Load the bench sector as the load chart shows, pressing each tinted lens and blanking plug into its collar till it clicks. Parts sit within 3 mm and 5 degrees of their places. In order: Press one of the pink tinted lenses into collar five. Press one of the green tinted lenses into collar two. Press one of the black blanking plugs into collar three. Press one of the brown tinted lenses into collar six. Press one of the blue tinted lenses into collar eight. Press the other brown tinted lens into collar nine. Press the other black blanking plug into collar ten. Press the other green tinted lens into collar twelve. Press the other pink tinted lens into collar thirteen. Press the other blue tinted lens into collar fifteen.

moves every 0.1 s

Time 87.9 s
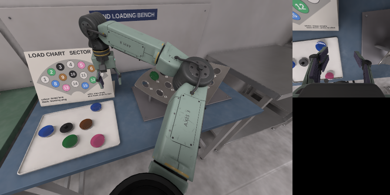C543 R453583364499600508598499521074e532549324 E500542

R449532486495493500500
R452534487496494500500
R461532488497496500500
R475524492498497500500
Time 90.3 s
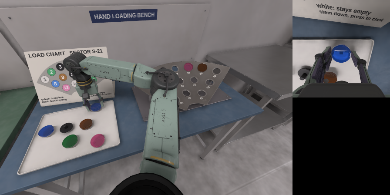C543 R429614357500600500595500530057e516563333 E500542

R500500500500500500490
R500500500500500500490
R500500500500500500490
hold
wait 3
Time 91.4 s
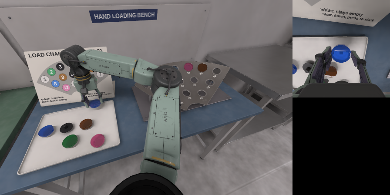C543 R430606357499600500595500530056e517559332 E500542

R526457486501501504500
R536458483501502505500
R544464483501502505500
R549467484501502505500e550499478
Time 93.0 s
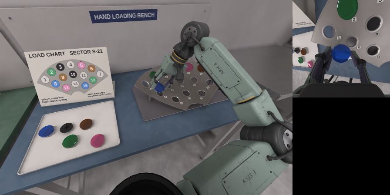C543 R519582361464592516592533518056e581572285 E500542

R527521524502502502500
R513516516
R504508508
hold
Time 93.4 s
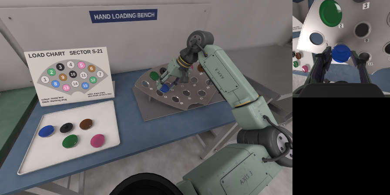C543 R524588366463591518592534518056e582577285 E500542

hold
hold
R498505500
R496510501
R495514502
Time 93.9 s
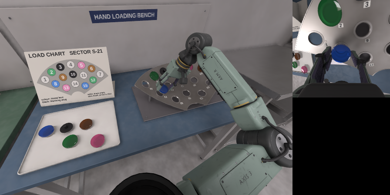C543 R523590366463591518592534518056e582578285 E500542

R494513503
R495512503
R495511502
R496510502
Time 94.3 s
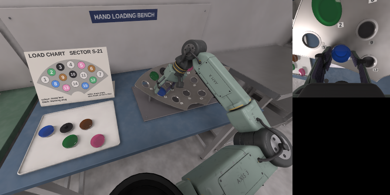C543 R521595368463591518592534518056e581582286 E500542

R497508502
R496510502
R495512503
hold
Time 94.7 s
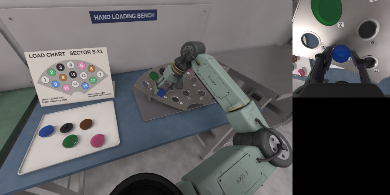C543 R521596368463591519592534518056e581582286 E500542

R496511502
R498506501
R500502500
R500499500
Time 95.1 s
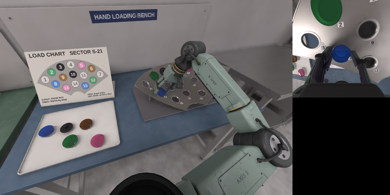C543 R521596368463591519592534518056e581582285 E500542

R500498500
hold
hold
R500498500500500500513
hold
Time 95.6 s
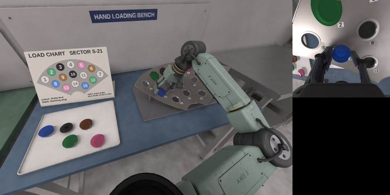C543 R521595368463591519592534518059e581582285 E500542

hold
hold
hold
hold
R502496499
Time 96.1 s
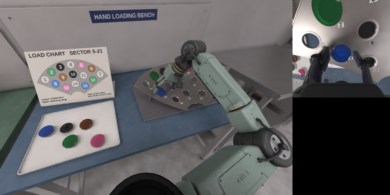C543 R521595368463591518592534518069e581581286 E500542

R505488497
R501481492
R491477483499499499500
R475478474498499497505
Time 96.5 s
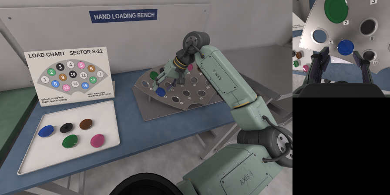C543 R519587362464592518593533518069e582577285 E500542

R460482469498498495500
R449486466498497494500
R444492467497497493500
R441497469496497493500e481469523
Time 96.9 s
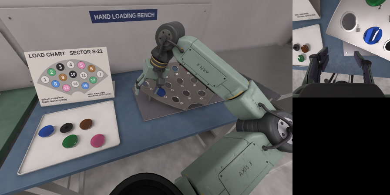C543 R497582348473595514595524520074e578567290 E500542

R441501473496497493500e476469527
R440504475496496493500e469470532
R439507477496496493500
R439510479497497493500
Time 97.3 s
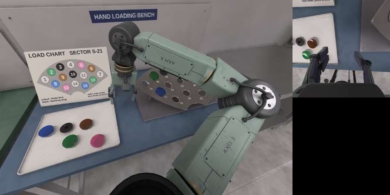C543 R471584338484598507596514524074e565553303 E500542

R438513481497497492500
R440515485497497493500
R438518487497497494500e438499541
R439522490497497495500e436507538
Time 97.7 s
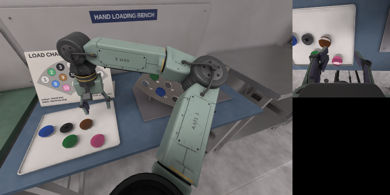C543 R445591331495600502596504528074e540546319 E500542

R442526493498497495500
R453525495499498496500
R470521498
R484515500500499500500
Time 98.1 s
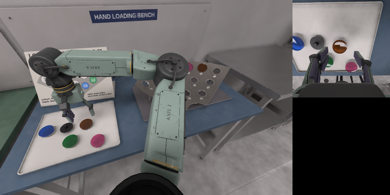C543 R428600329500600500596500530074e518547328 E500542

R494507501
R499501500500500501500
R501500501
hold
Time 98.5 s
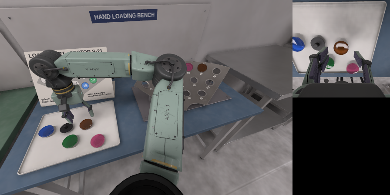C543 R427601329500600500595500530074e517548329 E500542

hold
R500505500
R499512499
R499521499
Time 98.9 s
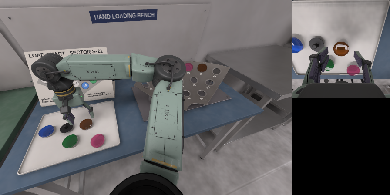C543 R427605329500600500595500530074e517549329 E500542

R500527500
R500523500
R500516500
R500507500
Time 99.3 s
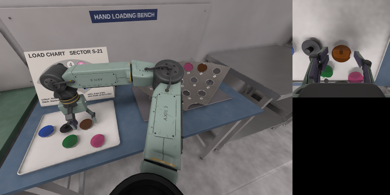C543 R427614329500600500595500530074e517554331 E500542

hold
R500500500
R500500500500500500460
R500500500500500500460
R500500500500500500460
